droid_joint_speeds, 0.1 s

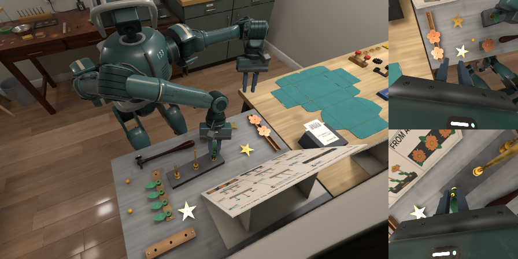R joints 121 -7 -126 80 -69 70 115, 500 24 70, 28 -22 -93, -64 -77 -1, 17. L joints 98 71 -70 116 -78 92 9, 420 273 192, 28 -22 -93, -63 -77 0, 22. Torso joints 287. Base. Camera 749 -252 694, -49 36 -79, 62 78 -2

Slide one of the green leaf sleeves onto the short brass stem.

[-0.07, -0.02, -0.04, 0.00, -0.05, -0.05, 0.04, 0.91, 0.00, -0.01, 0.00, -0.01, 0.00, 0.00, 0.00, 0.80, -0.001, 0.000, 0.000, 0.00]
